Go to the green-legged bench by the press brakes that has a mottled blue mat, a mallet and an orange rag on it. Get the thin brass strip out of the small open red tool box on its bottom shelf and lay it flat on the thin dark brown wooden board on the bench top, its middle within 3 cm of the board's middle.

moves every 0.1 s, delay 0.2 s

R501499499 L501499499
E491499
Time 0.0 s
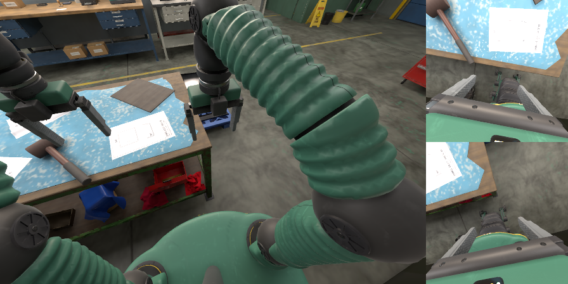C554 R499584321500600500595500530110e540543260 L408581313500600500595500530110e438547250 E483554

E469498
E437496
E404495
L501498499 E378493
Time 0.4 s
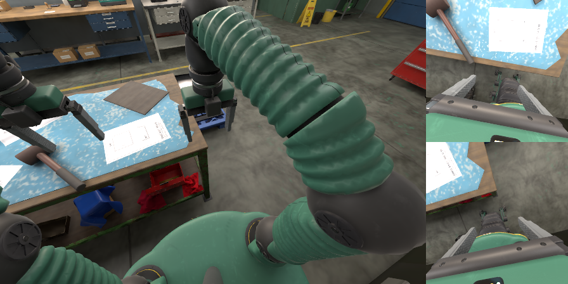C554 R493584320500600500593500537110e538543262 L403581306500600500593500536110e437547245 E479553

E362492
E359491
E368492
E390493
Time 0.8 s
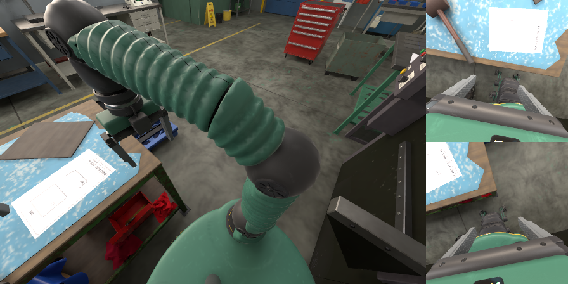C552 R450585305500600500562500578110e518543278 L379582248500600500562500578110e439548213 E449552

E422495
hold
hold
hold
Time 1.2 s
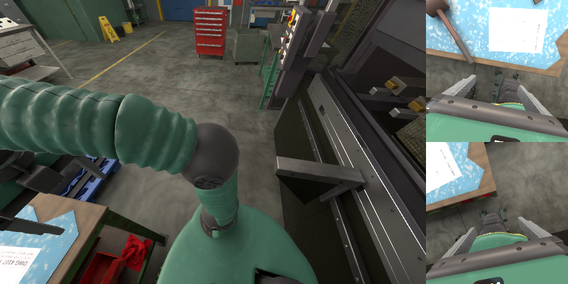C550 R422586276500600500521500598110e496544281 L385582193500600500521500598110e455548188 E422550

hold
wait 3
B500499501
B502492506
B506483513
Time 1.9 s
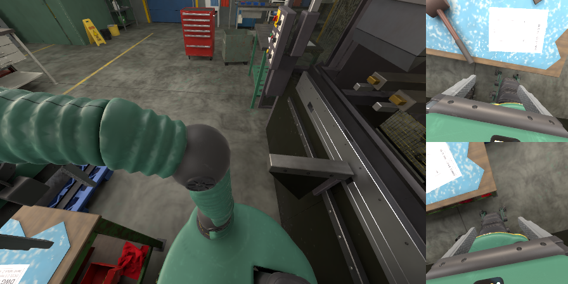C550 R421586273500600500517500599110e494544281 L386582188500600500517500599110e456548186 E420550

B510473520
B513464526
B516455532
B518449538
